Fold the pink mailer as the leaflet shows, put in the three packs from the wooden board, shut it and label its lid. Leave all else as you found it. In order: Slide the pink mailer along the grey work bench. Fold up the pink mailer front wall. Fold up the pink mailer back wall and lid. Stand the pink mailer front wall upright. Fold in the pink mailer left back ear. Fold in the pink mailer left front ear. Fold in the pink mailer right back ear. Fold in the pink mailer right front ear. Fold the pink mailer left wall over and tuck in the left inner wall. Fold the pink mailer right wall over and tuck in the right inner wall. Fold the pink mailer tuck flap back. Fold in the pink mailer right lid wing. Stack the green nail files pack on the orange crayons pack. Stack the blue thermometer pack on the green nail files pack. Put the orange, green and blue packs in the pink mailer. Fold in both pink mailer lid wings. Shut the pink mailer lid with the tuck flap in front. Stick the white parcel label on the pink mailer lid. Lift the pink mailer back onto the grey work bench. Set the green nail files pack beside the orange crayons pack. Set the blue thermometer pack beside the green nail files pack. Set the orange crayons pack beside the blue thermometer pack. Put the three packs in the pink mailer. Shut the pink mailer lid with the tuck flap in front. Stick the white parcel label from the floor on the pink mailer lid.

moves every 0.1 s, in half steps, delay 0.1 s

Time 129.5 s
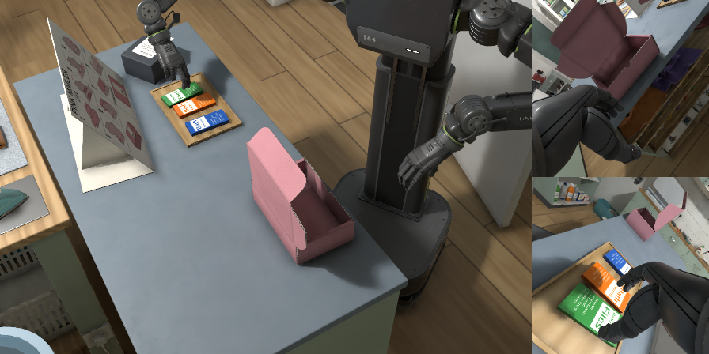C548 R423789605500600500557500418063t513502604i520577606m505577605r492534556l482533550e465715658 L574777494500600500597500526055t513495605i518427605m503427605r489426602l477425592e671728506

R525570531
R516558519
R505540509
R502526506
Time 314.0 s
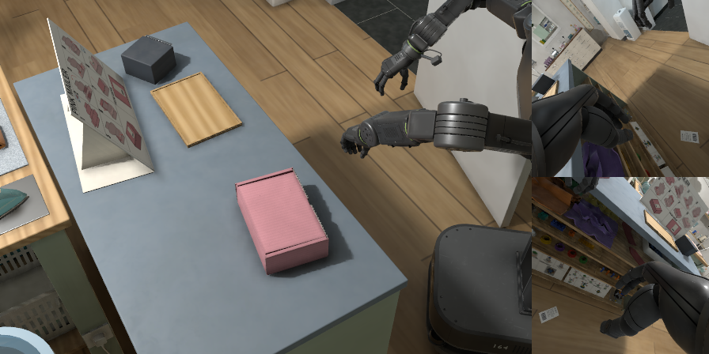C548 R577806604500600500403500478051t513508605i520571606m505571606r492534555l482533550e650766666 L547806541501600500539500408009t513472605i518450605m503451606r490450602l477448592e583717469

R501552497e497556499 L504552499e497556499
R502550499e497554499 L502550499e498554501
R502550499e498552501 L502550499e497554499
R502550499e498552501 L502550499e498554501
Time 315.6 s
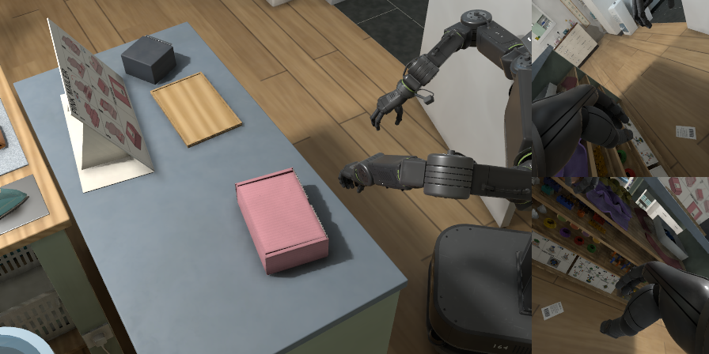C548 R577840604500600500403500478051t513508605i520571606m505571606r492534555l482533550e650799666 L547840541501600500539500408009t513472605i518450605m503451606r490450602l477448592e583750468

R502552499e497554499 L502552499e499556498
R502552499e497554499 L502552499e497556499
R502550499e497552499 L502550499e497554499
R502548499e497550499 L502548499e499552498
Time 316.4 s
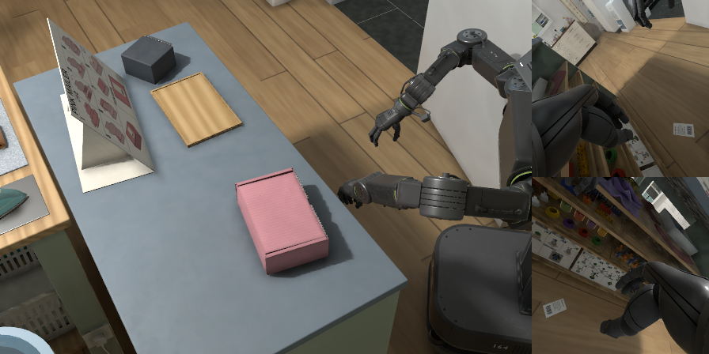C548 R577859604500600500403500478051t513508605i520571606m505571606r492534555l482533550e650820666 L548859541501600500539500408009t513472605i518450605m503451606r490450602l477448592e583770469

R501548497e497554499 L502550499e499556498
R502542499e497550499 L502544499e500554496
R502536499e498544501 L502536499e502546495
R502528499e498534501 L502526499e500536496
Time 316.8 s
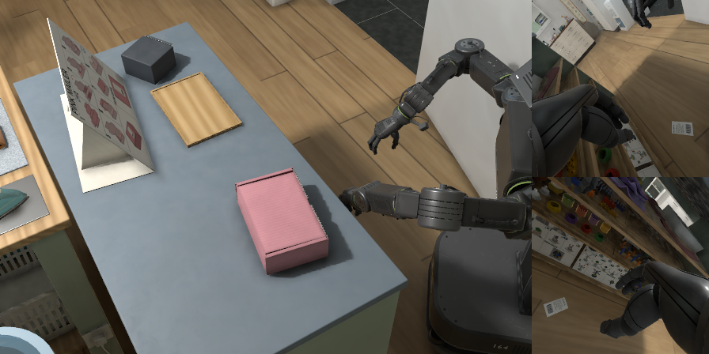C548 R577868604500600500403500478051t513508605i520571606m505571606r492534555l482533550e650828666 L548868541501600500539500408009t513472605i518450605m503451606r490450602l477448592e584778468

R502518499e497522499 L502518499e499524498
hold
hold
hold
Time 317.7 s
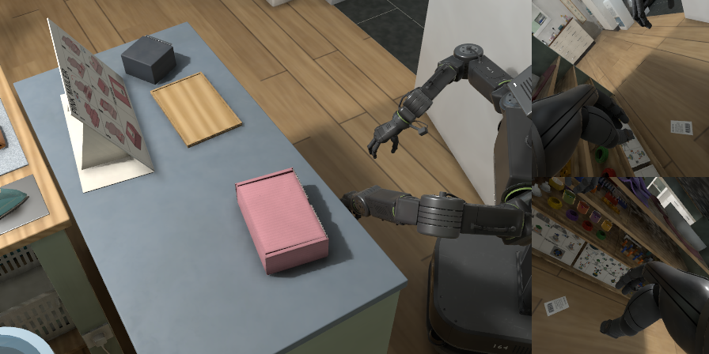C548 R577871604500600500403500478051t513508605i520571606m505571606r492534555l482533550e650832666 L548871541501600500539500408009t513472605i518450605m503451606r490450602l477448592e584782468

R499530498e497534499 L501530497e499536498
R499540498e497542499 L502540499e499544498
R502550499e499550498 L502550499e498552501
R502558499e500556500 L502558499e497556503
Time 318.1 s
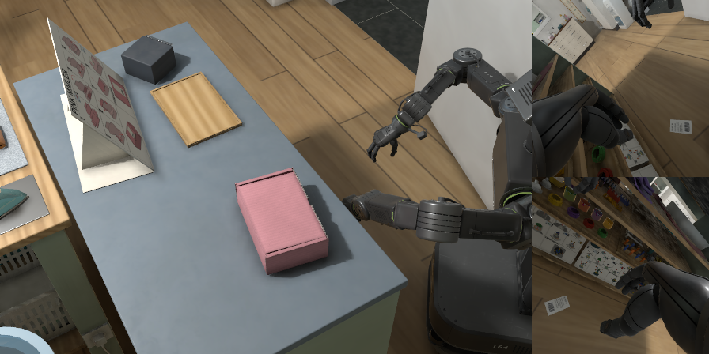C548 R577877604500600500403500478051t513508605i520571606m505571606r492534555l482533550e650838666 L548877541501600500539500408009t513472605i518450605m503451606r490450602l477448592e584789468

R502564499e500560500 L502564499e496560506
R502562499e500560500 L500562500e495560504
R502558499e500556500 L500558500e496558501
R502552499e500554500 L502552499e498556501
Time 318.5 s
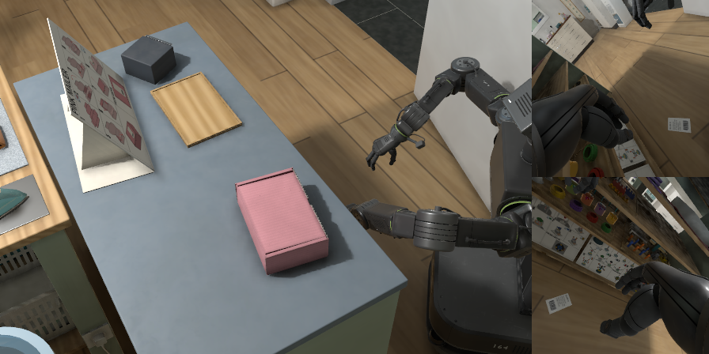C548 R577888604500600500403500478051t513508605i520571606m505571606r492534555l482533550e650848666 L548888541501600500539500408009t513472605i518450605m503451606r490450602l477448592e583798468

R502554499e497554499 L502554499e498556501
R500552500e497554499 L502552499e500556500
R500556500e497556499 L502556499e498558501
R500554500e497556499 L502554499e498558501
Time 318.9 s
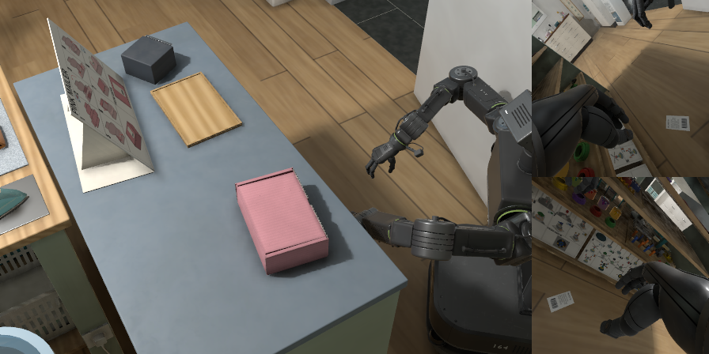C548 R577896604500600500403500478051t513508605i520571606m505571606r492534555l482533550e650855666 L548896541501600500539500408009t513472605i518450605m503451606r490450602l477448592e583805469

R501554497e499556498 L502556499e498558501
R501552497e497554499 L500552500e497556499
R502550499e500552500 L500550500e497554499
R500548500e500552500 L500548500e500552500
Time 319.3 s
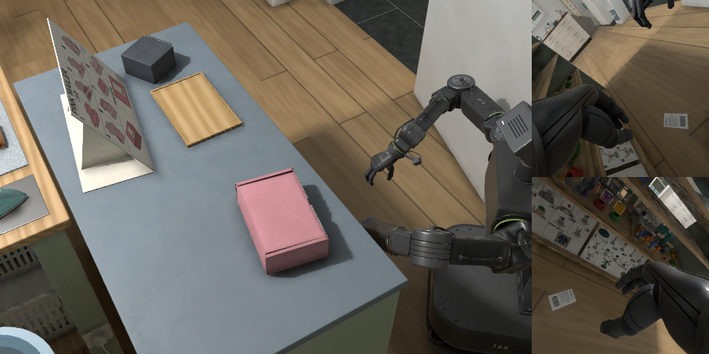C548 R577905604500600500403500478051t513508605i520571606m505571606r492534555l482533550e650864666 L548905541501600500539500408009t513472605i518450605m503451606r490450602l477448592e583814469

R500552500e500554500 L502552499e498554501
R500548500e498552501 L501550497e499554498
R502552499e500552500 L501552497e499554498
R502550499e500552500 L502550499e499554498
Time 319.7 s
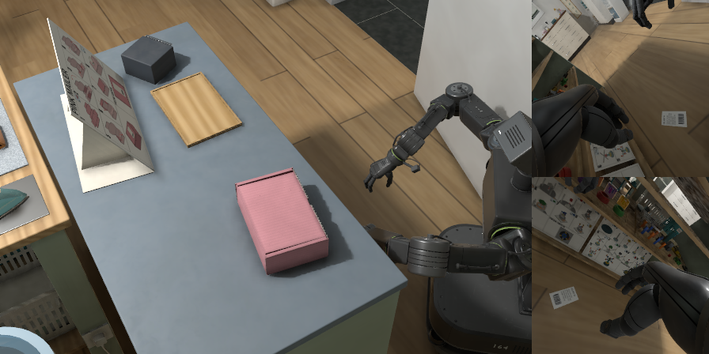C548 R577915604500600500403500478051t513508605i520571606m505571606r492534555l482533550e650875666 L548915541501600500539500408009t513472605i518450605m503451606r490450602l477448592e583825468

R502550499e498552501 L502550499e500554500
R500550500e497554499 L500552500e500556500
R500552500e497556499 L500554500e500558500
R500558500e499560498 L500558500e498560501
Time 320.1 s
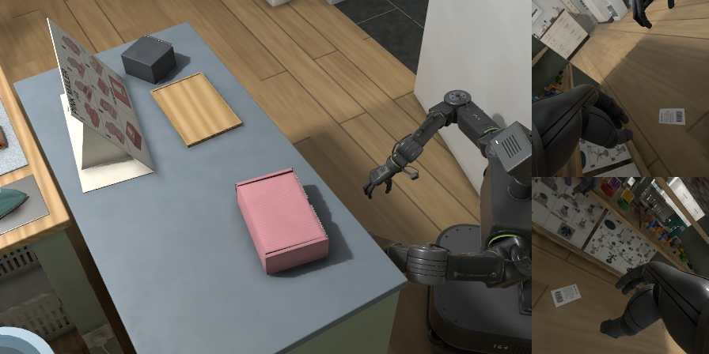C548 R577924604500600500403500478051t513508605i520571606m505571606r492534555l482533550e650884666 L548924541501600500539500408009t513472605i518450605m503451606r490450602l477448592e583835469

R502558499e499558498 L502556499e498560501
R502556499e500556500 L502554499e497558499
R502552499e500554500 L502552499e499556498
R500552500e497554499 L500552500e498556501
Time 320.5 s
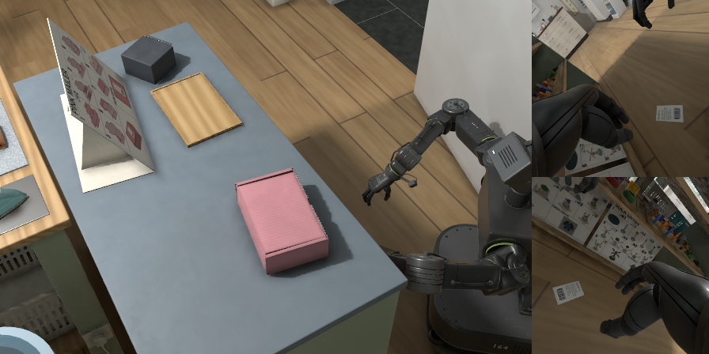C548 R577934604500600500403500478051t513508605i520571606m505571606r492534555l482533550e650894666 L548933541501600500539500408009t513472605i518450605m503451606r490450602l477448592e583844468

R500552500e497554499 L500552500e498556501
R499550498e497554499 L500550500e500554500
R501552497e497554499 L502552499e500556500
R502554499e500556500 L502554499e499558498
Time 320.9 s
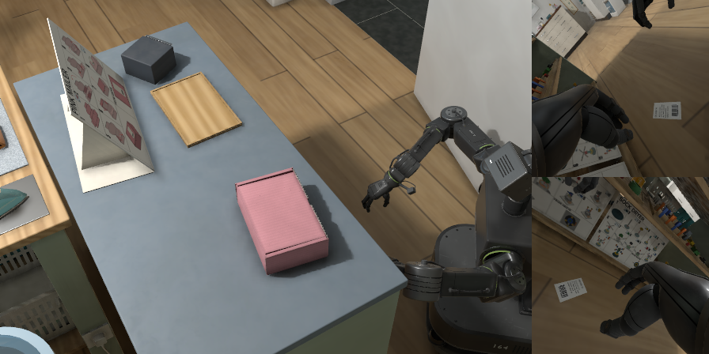C548 R577943604500600500403500478051t513508605i520571606m505571606r492534555l482533550e650903666 L548942541501600500539500408009t513472605i518450605m503451606r490450602l477448592e583853469

R500552500e500556500 L502554499e499558498
R500546500e500554500 L500548500e500556496
R500538500e498548501 L500538500e502550495
R502530499e498538501 L500528500e502538495
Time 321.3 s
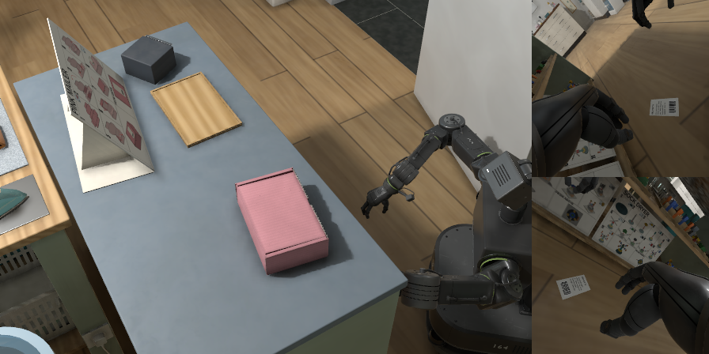C548 R577951604500600500403500478051t513508605i520571606m505571606r492534555l482533550e650910666 L548950541501600500539500408009t513472605i518450605m503451606r490450602l477448592e583860468

R502520499e498524501 L500518500e501526497
L502510499
hold
hold
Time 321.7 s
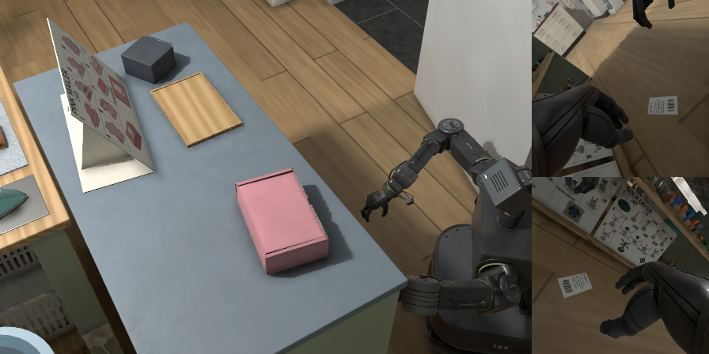C548 R577955604500600500403500478051t513508605i520571606m505571606r492534555l482533550e650915666 L548954541501600500539500408009t513472605i518450605m503451606r490450602l477448592e584865468

R500500500
hold
L500500500
hold
Ri499501500m500499499
Rt500496500i498505500m499490497
Rt500489500i496512500m499474483
Rt500484499i495512499m500470468
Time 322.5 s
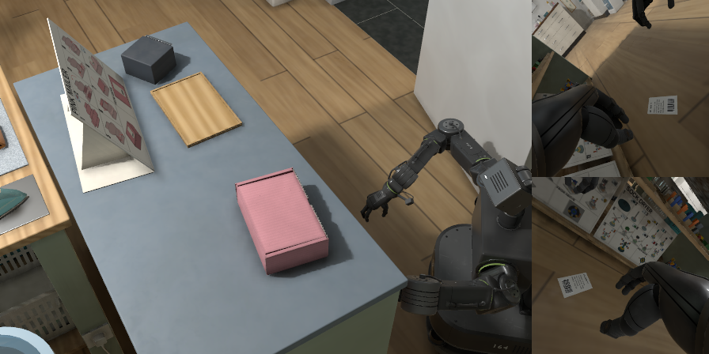C548 R577955604500600500403500478051t513507605i519573606m505568604r492534555l482533550e650915666 L548955541501600500539500408009t513472605i518450605m503451606r490450602l477448592e584865468

Rt500486498i495512498m501478466
Rm501491478
Ri498504499
Rm500499495
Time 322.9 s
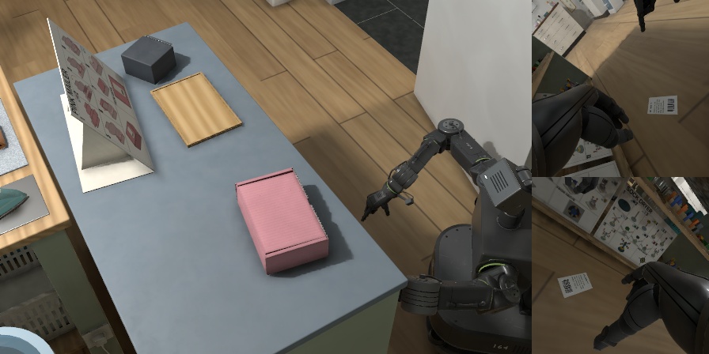C548 R577955604500600500403500478059t513491604i514588604m505537568r492534555l482533550e650915666 L548955541501600500539500408009t513472605i518450605m503451606r490450602l477448592e584865468

Rm500500496
R495518491500504500500t500508500i500495501 L498514505503502501500
R487550477500512500500t500513497i500490499 L491542516507502502500
R478578466500520500500t500515490i500489495 L488566524512504504500
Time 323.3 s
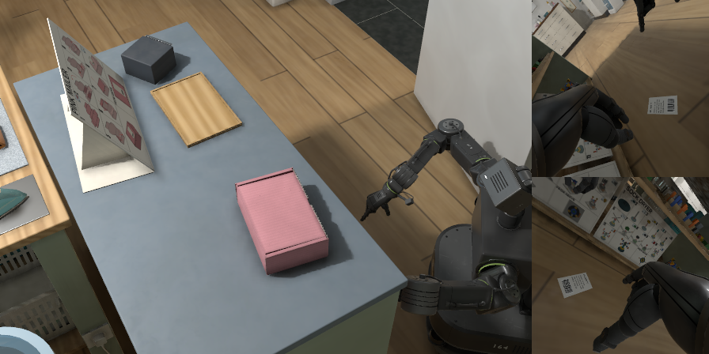C548 R576956603500600500402500479054t513494604i513586605m505536563r492534555l482533550e648917665 L547956542500600501538501408009t513472605i518450605m503451606r490450602l477448592e582867469

R475594458500524500500t500513487i500488488 L486580531513504506500
R474598454501526502500t500510490i500489488 L486584531514504508500
R473600453501526502500t500509495i500490492 L487586533516504507500
R473600453501526502500t500501500i500499500 L487586533516504507500
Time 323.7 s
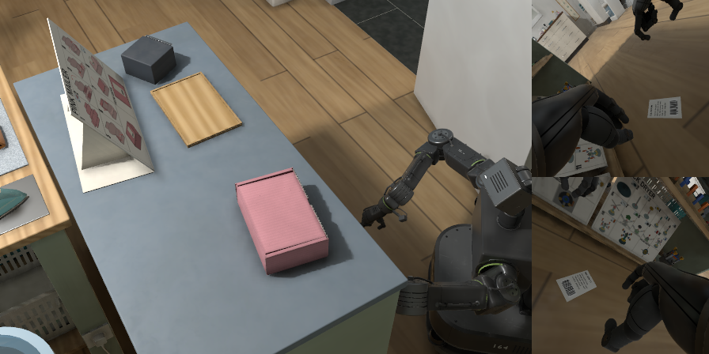C548 R572972596501600500400501492029t513511591i513569593m505536563r492534555l482533550e639928658 L545969547498600508536508407009t513472605i518450605m503451606r490450602l477448592e576878474

R473602453501526502500t500508499i501492498m500500498r500500499l500500498 L487586533516504507500
R474602454501528502500t501503500i501496500m500500499r500499500l501500500e461568438 L487586533516504507500
R474602454501528502500t500506498i501493497m500500499r500500499l500500499e464566435 L487588533516504507500
R474600454501526502500t500498500i500501500m500500501r500500501l500500501e467564431 L484588532516504507500
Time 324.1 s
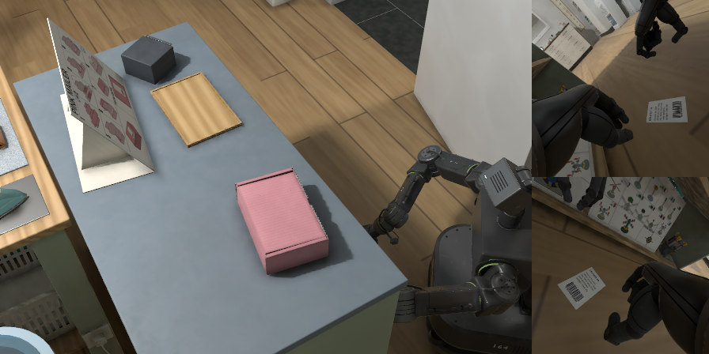C548 R567987590500600500400500506020t513517591i514562591m505536561r492534555l482533549e634937651 L543982552496599516533516407009t513472605i518450605m503451606r490450602l477448592e573891475

R472600455501526502500t500499500i500498500e472564427 L484586532516504507500e513660478
R472600455501526502500i499502501e474562422 L484586530516504507500
R472602455500526500500t500499500e478558416 L484586530516504507500
R478584461500522500500i500502500e483546429 L486572520513502506500
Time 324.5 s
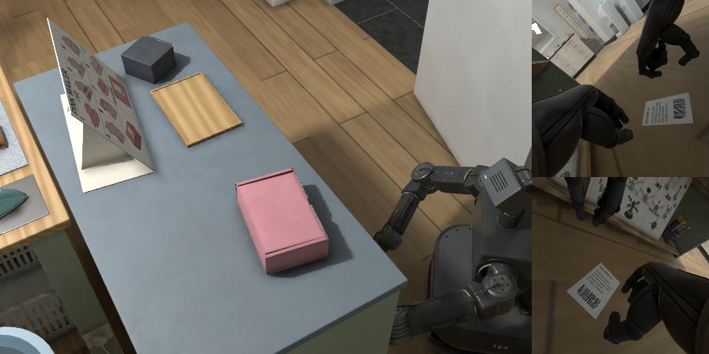C548 R563999582500600500402500521019t513517590i514561591m505536562r492534555l482533550e628948639 L540996559493597524530525408009t513472605i518450605m503451606r490450602l477448592e574916472

R486550475 L490546508
L496520501
R499504498499502503500
R500500500
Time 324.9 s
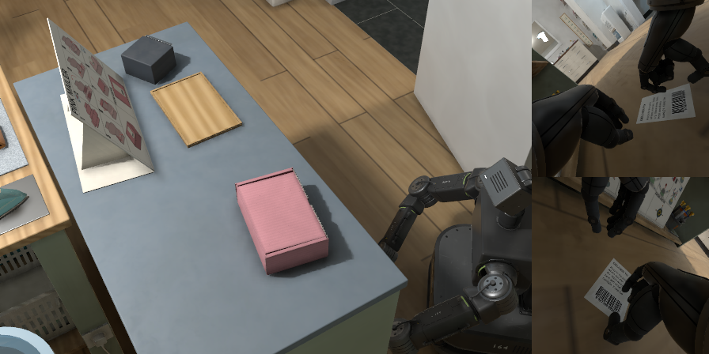C548 R560999577501600500405501531021t513516590i514563591m505536562r492534556l482533550e626954630 L538999562492595529528531409009t513472605i518450605m503451606r490450602l477448592e580935472

hold
hold
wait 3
R498500501 L499500503
R496500501
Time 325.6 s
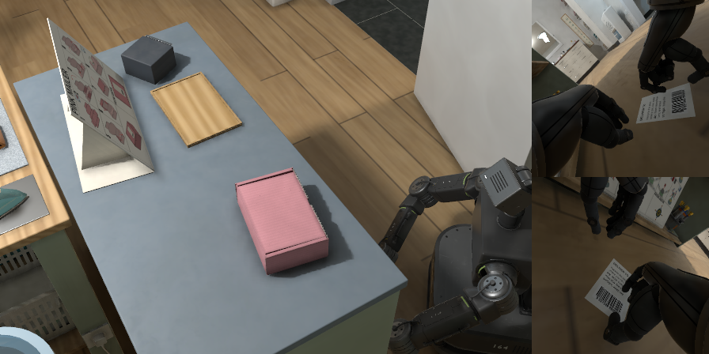C548 R560999577500600500405500531021t513516590i514563591m505536562r492534556l482533550e626954630 L538999562491595530528531409009t513472605i518450605m503451606r490450602l477448592e580935472

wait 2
R500498500
hold
L500498500
R498504501t498495500i499505500
R493512503
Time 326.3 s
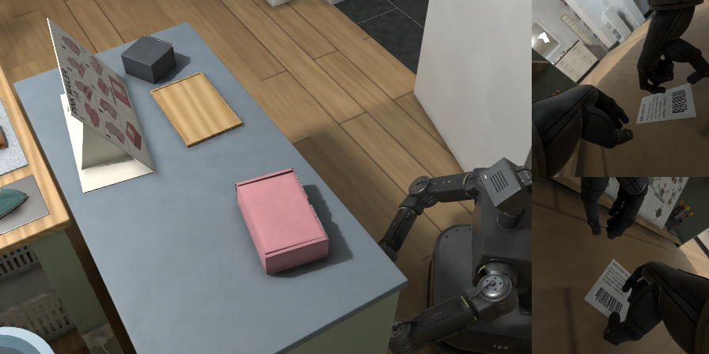C548 R559999577500600500405500531022t513516590i514563591m505536562r492534556l482533550e626954630 L538999562491595530528531409009t513472605i518450605m503451606r490450602l477448592e580935472

R489518504t500496500
R487522505i500501500
R489522504
R491520504
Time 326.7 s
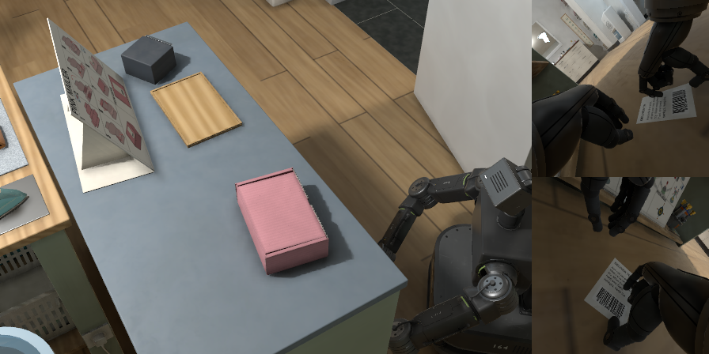C548 R558999578500600500405500531028t512511591i513568591m505536562r492534556l482533550e626954629 L538999562491595530528531409009t513472605i518450605m503451606r490450602l477448592e580935472

R494516502
R498512501
R499510498
R500508500
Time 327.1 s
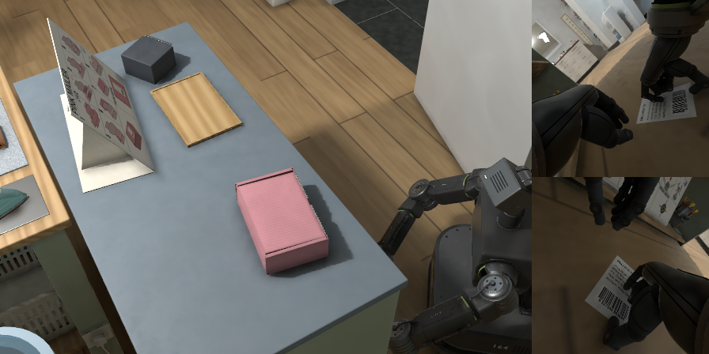C548 R557999578500600500405500531028t513511591i513568591m505536562r492534556l482533550e626955627 L538999562491595530528531409009t513472605i518450605m503451606r490450602l477448592e580935472

R500506500
hold
hold
R500500500
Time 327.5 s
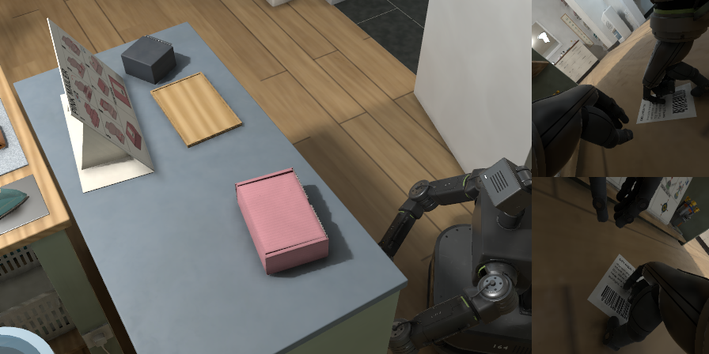C548 R556999578500600500405500531028t513511591i513568591m505536562r492534556l482533550e626956627 L538999562491595530528531409009t513472605i518450605m503451606r490450602l477448592e580935472

hold
hold
R500500500
hold
R500502500
R500504500
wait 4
Rt501505500i501496501
R500502500
Ri501495501
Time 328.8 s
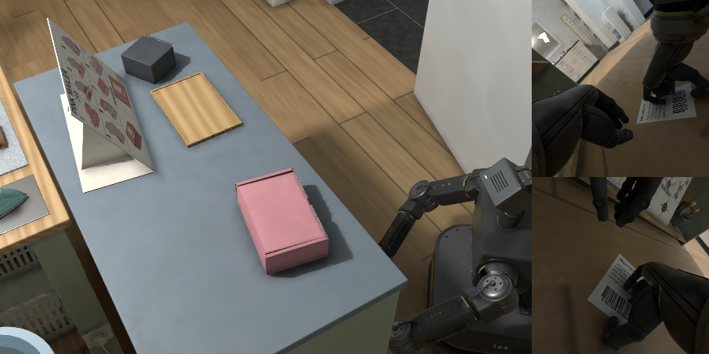C548 R556999578500600500405500531026t513512591i513566591m505536562r492534556l482533550e626956627 L538999562491595530528531409009t513472605i518450605m503451606r490450602l477448592e580935472

R500502500t500499500i500495501
Ri500495501
Rt500501500i500499500
Rt500504499i500498499m500500499r500500499l500500499
Rt500507499i500496499m500500497r500500497l500500498
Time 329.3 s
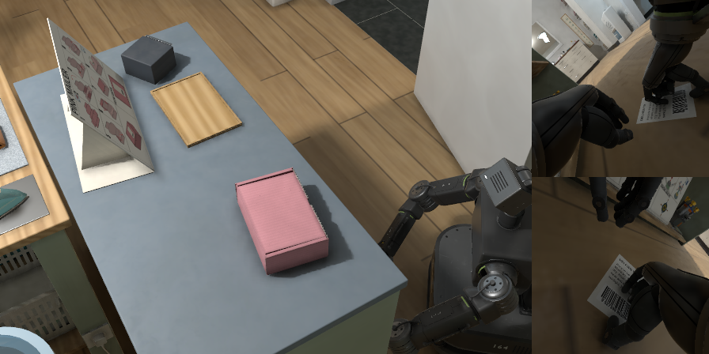C548 R556999578500600500405500531024t513513591i514561591m505536562r492534555l482533550e626956627 L538999562491595530528531409009t513472605i518450605m503451606r490450602l477448592e580935472

R498502501t501507499i501495499l501500498
Rt501507499i501495499m500500497l501500498
R494502502t501509498m500500497r500500498l501500498
Rr500500498
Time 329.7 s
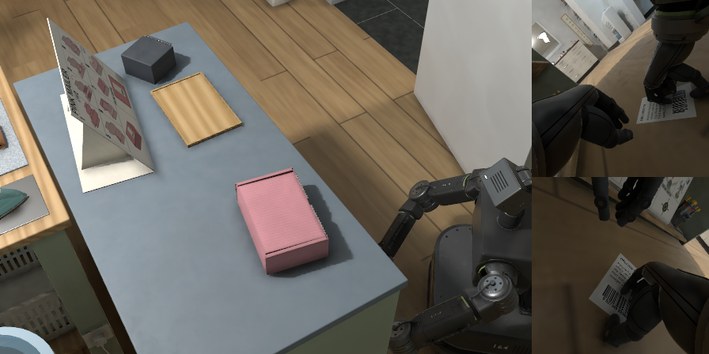C548 R557999578500600500405501531019t513514591i515555590m505537558r492534552l483533547e626956627 L538999562491595530528531409009t513472605i518450605m503451606r490450602l477448592e580935472

R500500500500500500500t501508498i500499500m500500497r500500498l500500498
Rr500500498l500500498
Rm500500498r500500498
Rm500500498r500500498l500501498
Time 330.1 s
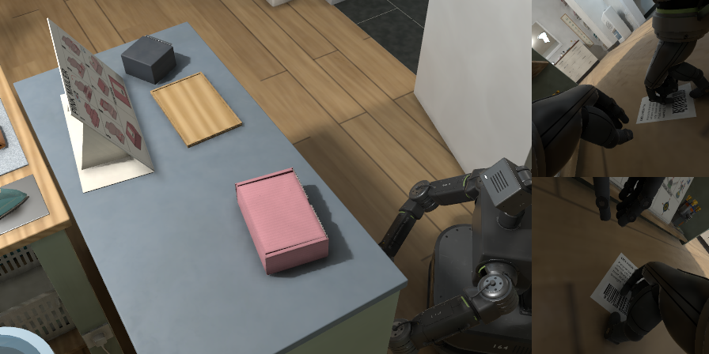C548 R557999578501600499405501531016t513517591i515554590m505537555r492534550l482533545e626956627 L538999562491595530528531409009t513472605i518450605m503451606r490450602l477448592e580935472

Rr500501498
R493500503t501503499i499504502m500500508r500500506l500500505
R485500506t502503499l500499506 L502500499
R480500510501502504500t502504499
R480500510t502505498 L502502499
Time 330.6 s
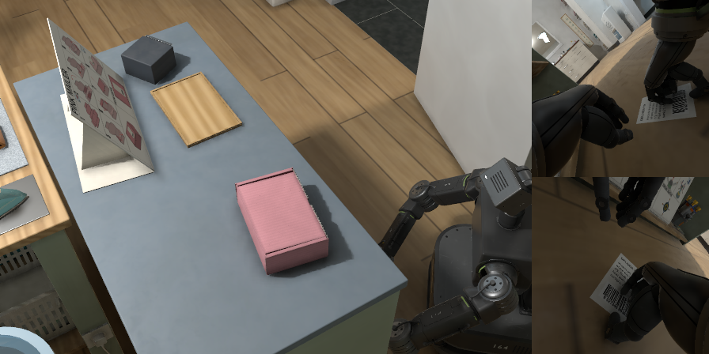C548 R557999578501600500405501531019t513515593i514558591m505536562r492534555l482533549e626956627 L538999562491595530528531409009t513472605i518450605m503451606r490450602l477448592e580935472

Rt502507497i500501500
Rt502510496
Rt502512495
Rt502513494
Rt502515494
